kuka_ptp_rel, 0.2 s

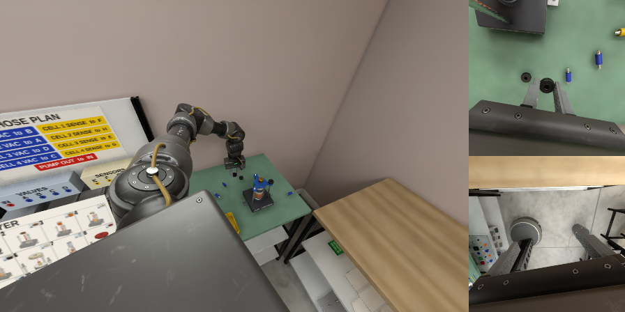R joints -21 130 23 112 -71 32 133, 421 -472 1320, 0 0 -100, 0 -100 0, 110. L joints 74 66 -105 75 -59 1 -9, 448 590 952, 1 0 -100, -94 33 -1, 26. Torso joints 929. Head 56 41. Camera 97 70 1634, 42 63 -65, 83 -56 0

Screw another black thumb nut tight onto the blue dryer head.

R: PTP_REL {A1 -0.03, A2 0.02, A3 -0.01, A4 -0.07, A5 0.00, A6 0.03, A7 -0.05}
L: PTP_REL {A1 3.96, A2 2.15, A3 3.30, A4 7.90, A5 -7.09, A6 -2.45, A7 29.24}
L: GRIP(0.1)
